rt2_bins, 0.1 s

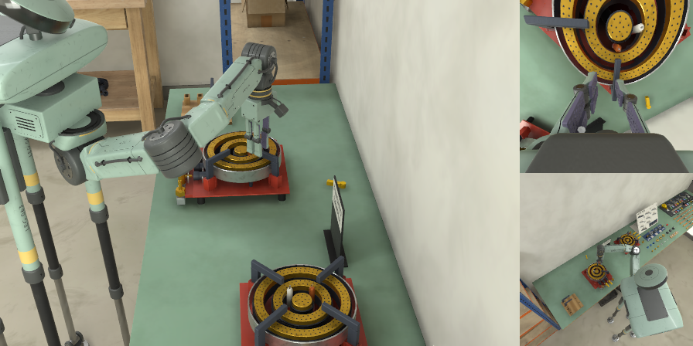R 574 278 156, -1 0 -100, 25 97 0, 30. Base. Camera 1183 -987 1005, -36 75 -56, 90 43 -1

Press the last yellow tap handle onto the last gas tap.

0 137 134 128 127 129 95 192 128 128 128
